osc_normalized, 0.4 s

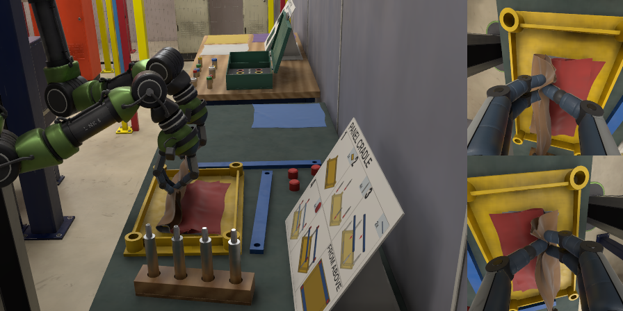R 449 -115 121, -16 0 -99, -99 -1 16, 0, tips 0 -6 142, 12 7 144, -12 7 144. L 448 80 121, -17 0 -99, 99 1 -17, 0, tips 0 5 141, 12 -8 144, -12 -7 145. Base. Camera 661 -1189 668, -6 91 -40, 100 5 -4

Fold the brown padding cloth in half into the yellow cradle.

[0.184, 0.001, -0.068, -0.003, 0.111, 0.000, 1.00, 0.000, 0.000, 0.000, 0.000, 0.000, 0.000, 0.000, 0.000, 0.000, 0.185, 0.004, -0.069, -0.003, 0.105, 0.001, 1.00, 0.000, 0.000, 0.000, 0.000, 0.000, 0.000, 0.000, 0.000, 0.000, 0.000, 0.000, 0.000]
